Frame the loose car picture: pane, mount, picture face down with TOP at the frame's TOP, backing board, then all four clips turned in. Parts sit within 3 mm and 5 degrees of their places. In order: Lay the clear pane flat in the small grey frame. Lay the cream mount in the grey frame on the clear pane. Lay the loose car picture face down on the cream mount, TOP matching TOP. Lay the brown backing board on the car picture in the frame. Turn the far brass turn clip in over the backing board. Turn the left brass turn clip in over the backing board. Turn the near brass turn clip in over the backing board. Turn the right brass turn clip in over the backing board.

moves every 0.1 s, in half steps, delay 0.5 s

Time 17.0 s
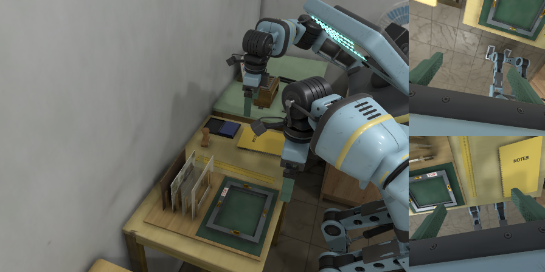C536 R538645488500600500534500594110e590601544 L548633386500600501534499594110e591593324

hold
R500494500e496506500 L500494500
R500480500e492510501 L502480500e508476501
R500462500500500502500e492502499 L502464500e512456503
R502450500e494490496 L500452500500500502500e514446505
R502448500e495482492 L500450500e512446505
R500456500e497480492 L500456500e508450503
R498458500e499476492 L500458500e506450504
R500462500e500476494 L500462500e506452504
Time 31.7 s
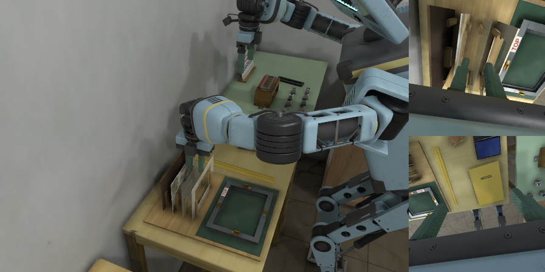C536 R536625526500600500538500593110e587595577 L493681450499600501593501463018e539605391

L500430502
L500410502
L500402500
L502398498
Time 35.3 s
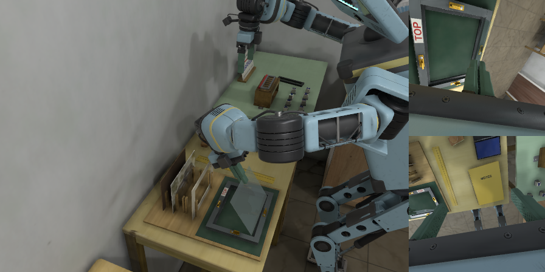C536 R536625526500600500538500593110e587595577 L532683436551582476576443469001e540605390

hold
hold
L500500500500500500540
L500500500500500500540
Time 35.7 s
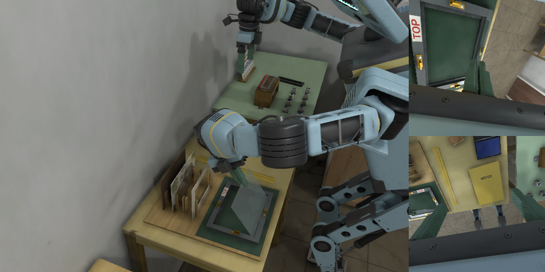C536 R536625526500600500538500593110e588595577 L532684434553583480577444469001e541606387

L500500500500500500540
L500500500500500500540
L500500500500500500528
hold
hold
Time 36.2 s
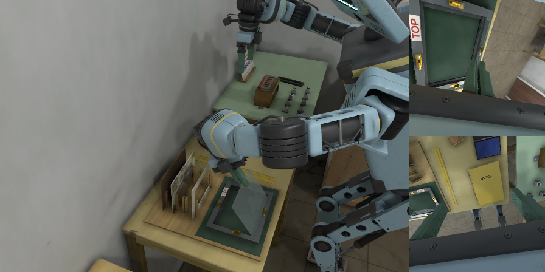C536 R536625526500600500538500593110e587595577 L532684434553583480577444469011e541606387

hold
L498504500500500502500
L494512502503500508500
L488520505505500514500
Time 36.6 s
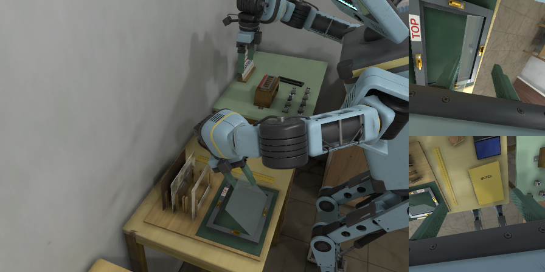C536 R536625526500600500538500593110e587595577 L532684434553583480577444469060e541606387

L484526505508500519500
L482532505508500523500
L483536507510500525500
L483540507510500525500
L484540505510500525500e507502487
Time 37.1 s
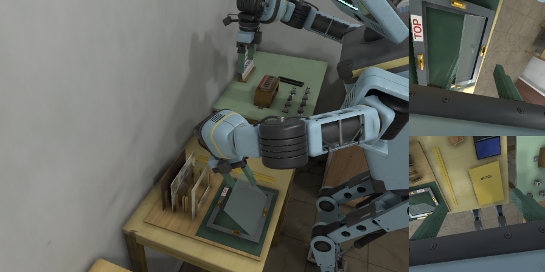C536 R536625526500600500538500593110e587595577 L531686435549585481579447469060e541606387

L488536505510500525500e507496489
L490532505510500523500
L492526503507500515500
L496520500503500508500
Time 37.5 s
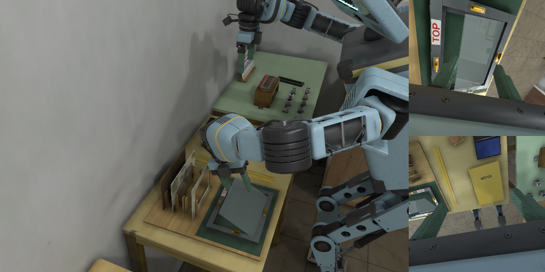C536 R536625526500600500538500593110e587595577 L527693436534593487587464466060e543607384

L496510502
L496504502500500500500
L494500502
L492500503
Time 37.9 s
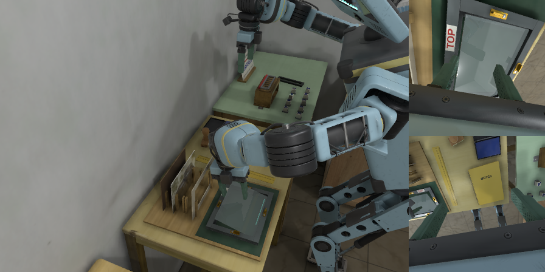C536 R536625526500600500538500593110e588595577 L525701437517598493591482464060e544608382

L494500502
hold
hold
L496480500502500502466
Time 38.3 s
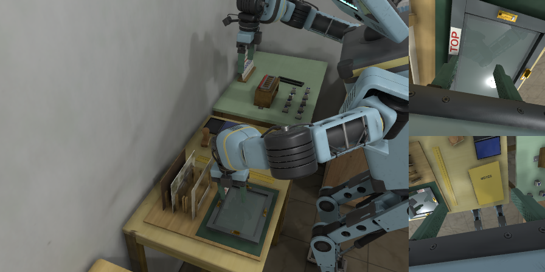C536 R536625526500600500538500593110e588595577 L524703437515599494592484464060e544608382

L494456500502500506500
L492432503503500510500
L492418505505500510500
L490408505505500512500e528476468
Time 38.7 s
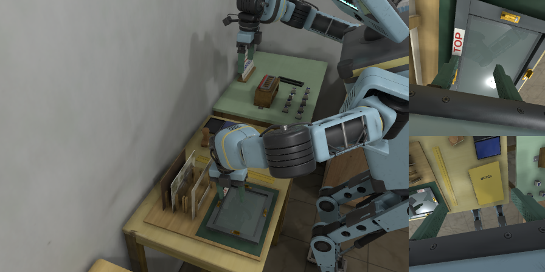C536 R536625526500600500538500593110e588595577 L523703438515599494592484464060e544608383

L486406505505500512500
L473412510505500512500
L455422517505500510500
L436454525502500506500
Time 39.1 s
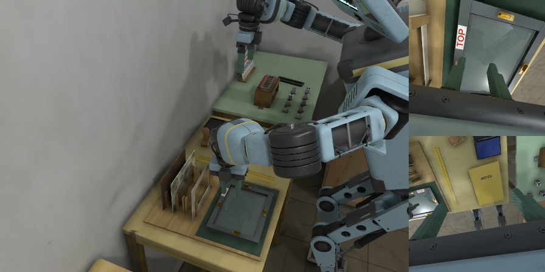C536 R536625526500600500538500593110e588595577 L522692438510599496592489463026e548603378

L426482532
L434502527
L451506520
L475504510
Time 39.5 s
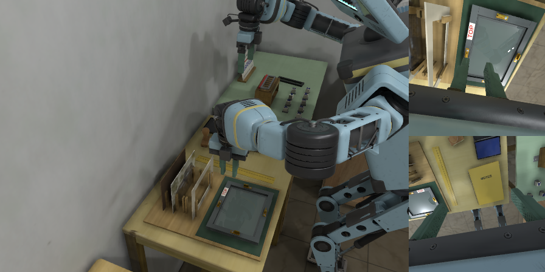C536 R536625526500600500538500593110e588595577 L517672440501600501593499463026e551597375

hold
hold
hold
L500514500e498512498
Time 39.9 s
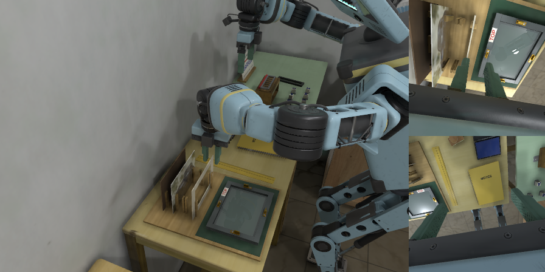C536 R536625526500600500538500593110e587595577 L503669446500600501593501463026e545595385

L500530500
L502540500
L502542500
L500540500
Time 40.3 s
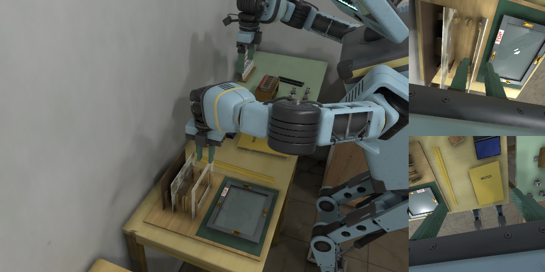C536 R536625526500600500538500593110e587595577 L501669447499600501593501463026e544595385

L498532500
L500518500
hold
hold
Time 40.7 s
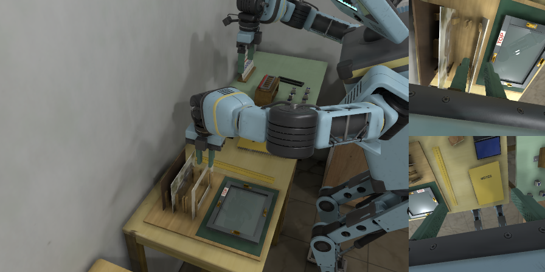C536 R536625526500600500538500593110e587595577 L501675447499600501593501463026e543598386

L500500500
L500500500498500500474
hold
hold
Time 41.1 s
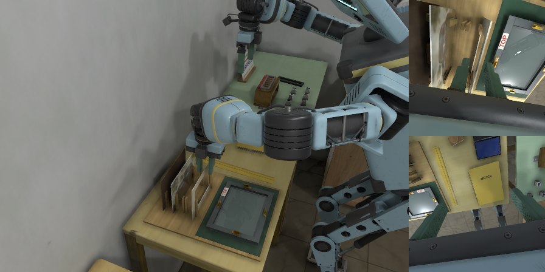C536 R536625526500600500538500593110e587595577 L501681447499600501593501463026e542600387

hold
L500496500
L500478500
L500452500
L500424500502500500500
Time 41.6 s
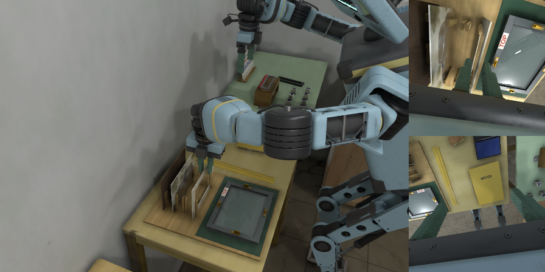C536 R536625526500600500538500593110e587595577 L501681447499600500593501463004e542600387

L504410498
L518418495497500492500e511478491
L533440487493500483500
L547478480488500473500
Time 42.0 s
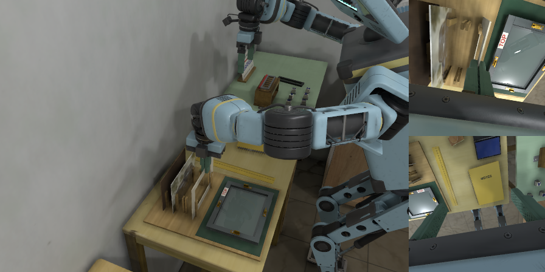C536 R536625526500600500538500593110e587595577 L501678447499600500593501463001e543597386

L556512478486500469500
L561528479485500467500
L561528479483502467500
L561528479481502467500
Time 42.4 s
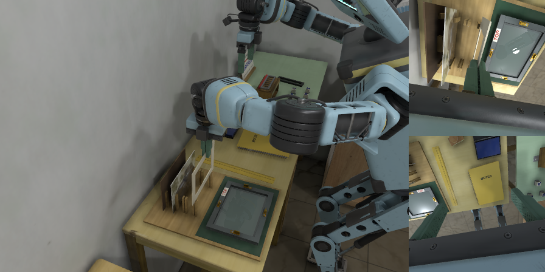C536 R536625526500600500538500593110e587595577 L504660446503600499593497463001e546592384

L559530479482502469500
L555538482484502471500
L547546484486502475500
L529552490491500483500
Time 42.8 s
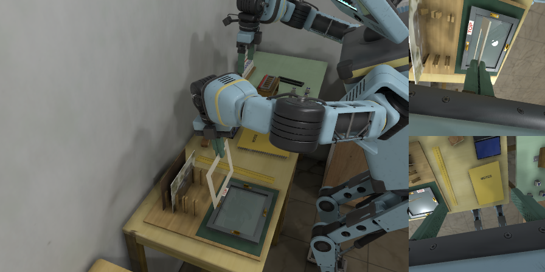C536 R536625526500600500538500593110e587595577 L516662441525596489589472464001e544593386

L512548497
L502530500500500498500
hold
hold
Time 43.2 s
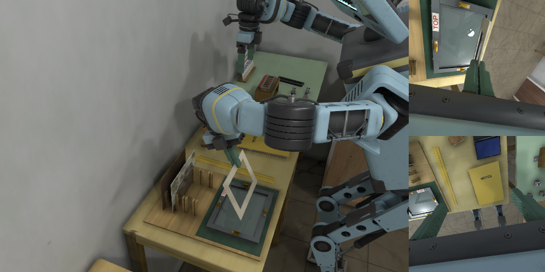C536 R536625526500600500538500593110e587595577 L528670437546586477580449468001e542597390

hold
hold
L502512500
L502524498498500500500
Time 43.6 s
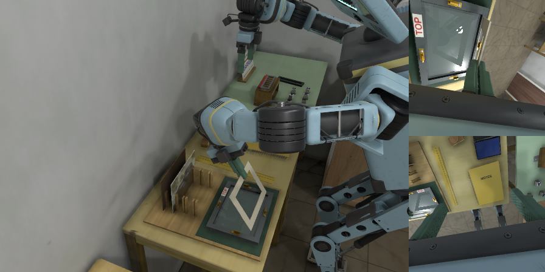C536 R536625526500600500538500593110e587595577 L531678436551582474577443470001e540600391

L504524498
L504516502
hold
L502502504
